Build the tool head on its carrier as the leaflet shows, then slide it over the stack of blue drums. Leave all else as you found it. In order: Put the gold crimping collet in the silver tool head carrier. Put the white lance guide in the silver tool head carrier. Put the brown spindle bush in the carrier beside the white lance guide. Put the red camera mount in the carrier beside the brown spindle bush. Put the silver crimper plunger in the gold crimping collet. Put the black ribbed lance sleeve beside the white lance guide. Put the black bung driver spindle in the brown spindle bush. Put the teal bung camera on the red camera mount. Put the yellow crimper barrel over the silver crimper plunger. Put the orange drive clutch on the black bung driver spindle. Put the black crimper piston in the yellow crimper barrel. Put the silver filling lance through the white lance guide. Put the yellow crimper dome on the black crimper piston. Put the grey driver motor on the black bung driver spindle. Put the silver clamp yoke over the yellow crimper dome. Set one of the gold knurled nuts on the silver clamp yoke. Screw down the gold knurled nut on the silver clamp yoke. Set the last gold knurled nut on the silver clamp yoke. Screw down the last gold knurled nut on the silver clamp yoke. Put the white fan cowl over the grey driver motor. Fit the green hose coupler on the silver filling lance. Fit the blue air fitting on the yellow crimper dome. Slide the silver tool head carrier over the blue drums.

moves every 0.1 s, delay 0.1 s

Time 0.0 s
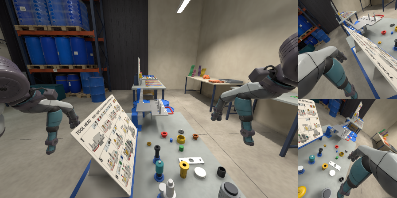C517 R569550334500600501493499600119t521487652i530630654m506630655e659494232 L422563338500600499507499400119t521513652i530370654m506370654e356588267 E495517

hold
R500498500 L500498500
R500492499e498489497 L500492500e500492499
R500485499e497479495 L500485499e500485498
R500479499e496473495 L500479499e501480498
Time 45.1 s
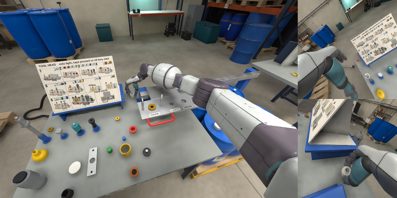C544 R465651425494599487409500541034t521528654i534583655m509583655e564577339 L337553316500600500525500403119t521514652i530370654m506370654e333554192 E486544

Rt500506499i499495499m500499499
Rt501516497i499491499m500497498
Rt501520496i499490498m500496498
R500499500t502517496m500495498
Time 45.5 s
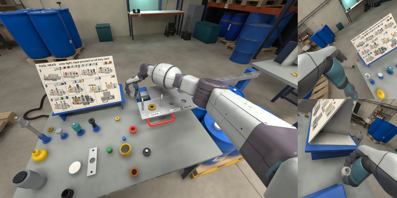C544 R465651425494599487409500541032t520530653i534582655m509582654e564577339 L337553316500600500525500403119t521514652i530370654m506370654e333554192 E486544

R500493500i498490497m500494498
R500485500t503516496e506489503
R500479500t503517496i498489497
R501478500
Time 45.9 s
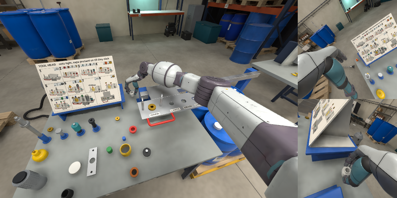C544 R465647425494599487409500541031t520531653i534582655m509582654e565575339 L337553316500600500525500403119t521514652i530370654m506370654e333554192 E486544

R500486499t504518496m500493498
hold
Ri498488497
R500500501t503519496
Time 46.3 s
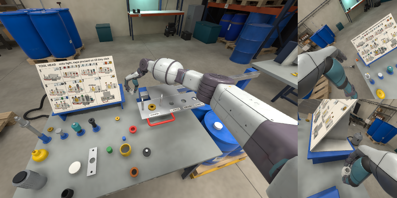C544 R465642425494599487409500541031t521531653i534582655m509582654e567572340 L337553316500600500525500403119t521514652i530370654m506370654e333554192 E486544

R500498500t503520496
R500489500500502500500t503520495m499493497
R501478499500505500500i498487496
R505465497500508500500t503521495m500492497
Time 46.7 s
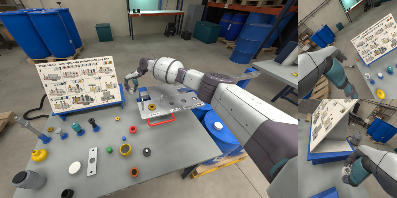C544 R465639425494599487410500543031t521531653i534582655m509582654e568571340 L337553316500600500524500403119t521514652i530370654m506370654e333554192 E486544

R509456493500510500500t504522494i498486496m500492497e531472502
R514451487500512500500
R520452481500512500500
R527460474499512500500
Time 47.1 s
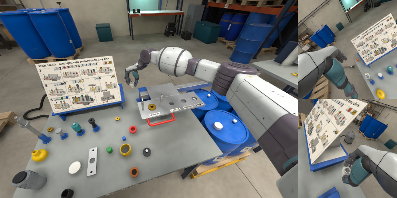C544 R470620421492599489418499557030t521531653i534581655m509581654e581561341 L337553316500600500524500403119t521514652i530370654m506370654e333554192 E486544

R533468470499512500500
R538476467499512500500e553481482
R540483465499512500500e551484479
R541487464499513500500e551488475
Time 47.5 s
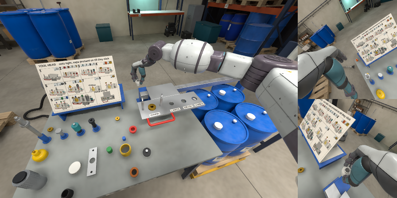C544 R484607408490599491430499571030t521531653i534581655m509581654e603552335 L337553316500600500524500403119t521514652i530370654m506370654e333554192 E486544

R542490463499513500500e548492473
R542492463498512499500e545493472
R543494464498512499500e543493470
R544497465499512499500
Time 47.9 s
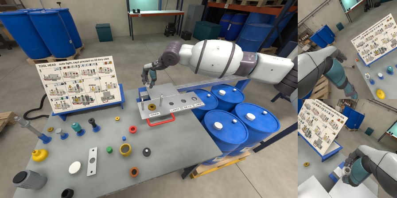C544 R502603392488599493445499583030t521531653i535581655m509581654e624547323 L337553316500600500524500403119t521514652i530370654m506370654e333554192 E486544

R544498465499512500500
R544501465499512500500
R544502466499512499500
R541504469499511499500
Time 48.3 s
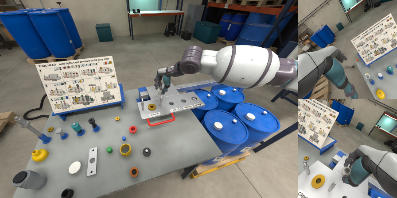C544 R520602377486599496461498592030t521531653i535581655m509581654e642546308 L337553316500600500524500403119t521514652i530370654m506370654e333554192 E486544

R535504474499510499500e526494468
R524506482498507499500
R513506490
R505505497499501499500
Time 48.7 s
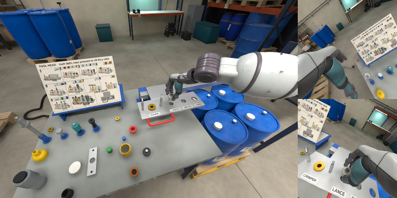C544 R533604367486599497473499596030t521531653i535581655m509581654e653545294 L337553316500600500525500403119t521514652i530370654m506370654e333554192 E486544

hold
hold
hold
hold
R502507500
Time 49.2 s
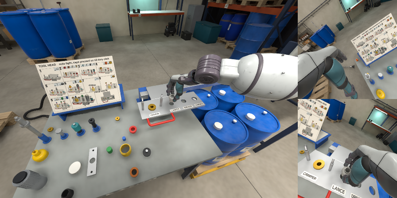C544 R534605367486599497474500596030t521531653i535581655m509581654e654545293 L337553316500600500525500403119t521514652i530370654m506370654e333554192 E486544

R503515500501500500500
R502516500
R501513500501500501500
R500511500
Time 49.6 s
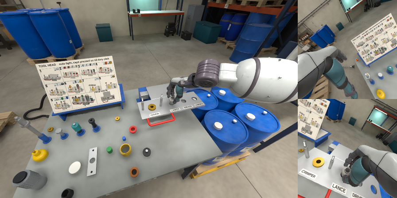C544 R535610367486599497474499596030t521531653i535581655m509581654e654547292 L337553316500600500524500403119t521514652i530370654m506370654e333554192 E486544

R500510500
R500509500
R500509500
R500506500
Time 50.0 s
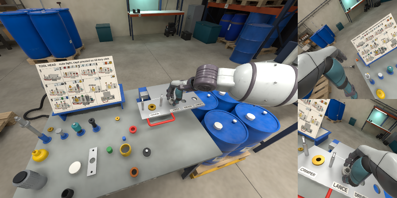C544 R535614367486599498474498596030t521531653i535581655m509581654e654548292 L337553316500600500525500403119t521514652i530370654m506370654e333554192 E486544

hold
Rt503521495i497485496m500493498
hold
Rt503516497i498489497m500495499
R500501500t501506499i500496499m500498499
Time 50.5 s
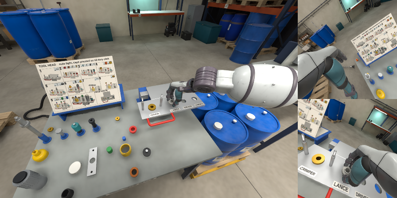C544 R535615367486599498474498596030t521531653i534581655m509581654e654548292 L337553316500600500525500403119t521514652i530370654m506370654e333554192 E486544

R500502500t500500499i501500500m500500499
Rt500500499i500501500m500501500
Ri500501500m500501500
Rt500500501i499501499m500502500
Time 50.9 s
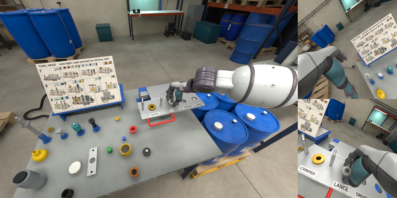C544 R535616367486599498474498596034t521528653i535583655m509582653e654548292 L337553316500600500525500403119t521514652i530370654m506370654e333554192 E486544

Rt500498500i500503499m500504500
R500495500t500494500i499509499m500509501
R500487500t500490500i499513500m500513501
R500474500t500490500i499512500m500513501
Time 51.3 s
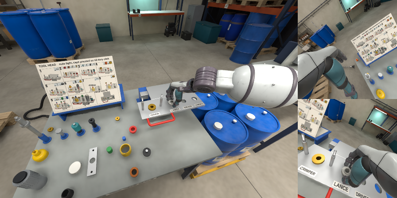C544 R535615367486599498474498596040t521526653i534587654m509586653e654548292 L337553316500600500525500403119t521514652i530370654m506370654e333554192 E486544

R500464500t500490500i500510500m500511500e500488500
R500455500t500494500e501484500
R500450500t500497500m500503500
R500449500
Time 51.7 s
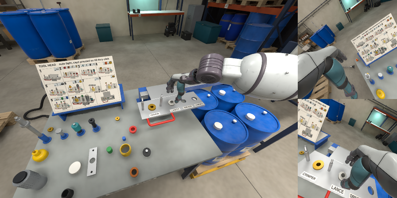C544 R535600367486599498474498596066t521515653i534601654m509601654e654544292 L337553316500600500525500403119t521514652i530370654m506370654e333554192 E486544

R500449501
R500449501
R500449500e495485506
R500449500e495482506
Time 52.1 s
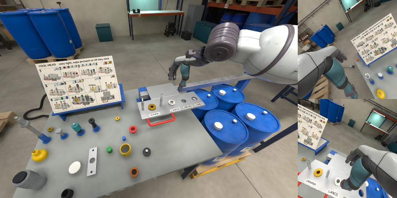C544 R535575367485599498474498597068t521514653i534602654m509602654e654537293 L337553316500600500525500403119t521514652i530370654m506370654e333554192 E486544

R499449500
R499450500
R500453501
R500460501
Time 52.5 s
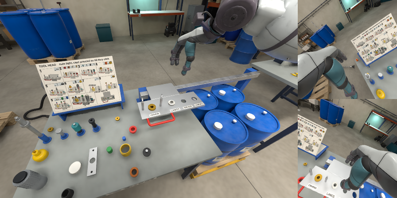C544 R535556367485599498474498596068t521514653i534602654m509602654e652532296 L337554316500600500525500403119t521514652i530370654m506370654e333554192 E486544

R500469500
R500483499
R500494500
hold
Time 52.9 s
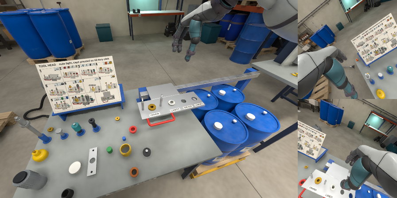C544 R535543366485599498474498596068t521514653i534602654m509602654e650529298 L337554316500600500525500403119t521514652i530370654m506370654e333554192 E486544

hold
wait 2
B497503500
B491508500
B484515500
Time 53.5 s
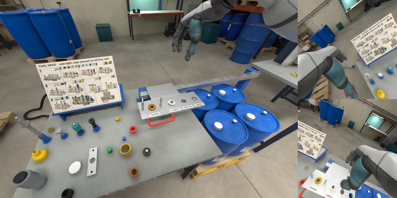C544 R535543367485599498474498597068t521514653i534602654m509602654e649529298 L337553316500600500525500403119t521514652i530370654m506370654e333554192 E486544

B478521500
B473525500
B469529501
B466532501
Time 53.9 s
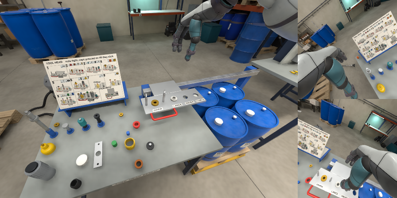C544 R535543367485599497474499596068t521514653i534602654m509602654e650529298 L337554316500600499525500403119t521514652i530370654m506370654e333554192 E486544

B464535500
B462536500
B462536500
B463534500
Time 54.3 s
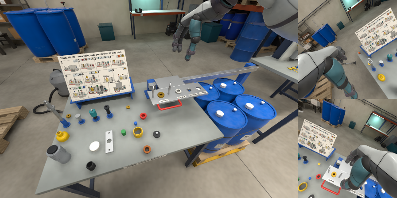C544 R535543367485599498474499596068t521514653i534602654m509602654e649529298 L337554316500600500525500403119t521514652i530370654m506370654e333554192 E486544

B465533500
B468530501
B473526501
B478521500
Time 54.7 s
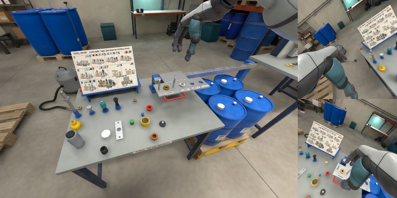C544 R535543367486599498474498597068t521514653i534602654m509602654e650529299 L337553316500600500524500403119t521514652i530370654m506370654e333554192 E486544

B483516500
B489510500
B495505500
hold
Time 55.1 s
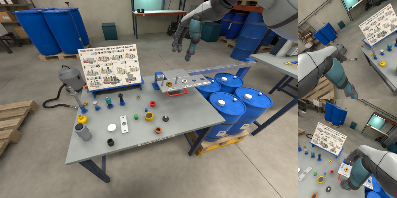C544 R535543367486599498474498597068t521514653i534602654m509602654e650529299 L337554317500600500524500403119t521514652i530370654m506370654e334554193 E486544

hold
hold
hold
hold
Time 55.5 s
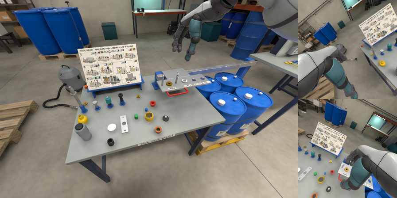C544 R535543367485599498474499597068t521514653i534602654m509602654e649529298 L337554316500600500524500403119t521514652i530370654m506370654e333554192 E486544

R500508499
R500519501500500499500
R499533501
R498542500501500498500
